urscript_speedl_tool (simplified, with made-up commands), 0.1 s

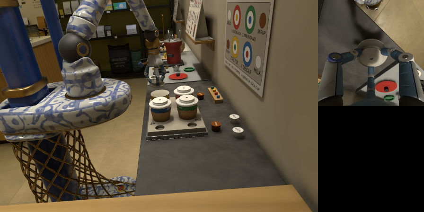R -49 387 1137, 1 100 1, -17 0 98, 51, tips 0 -32 146, 30 17 146, -29 17 146. Base. Camera 453, -4 43 90, 100 9 0

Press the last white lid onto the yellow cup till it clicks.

speedl(in_tool([0.021, -0.220, -0.098, 0.02, 0.02, -0.08]), a=5)
rq_move(190)
set_thumb([0.000, 0.000, 0.000])
set_index([0.000, 0.000, 0.000])
set_middle([0.000, 0.000, 0.000])
set_base([0.000, 0.000, 0.00])
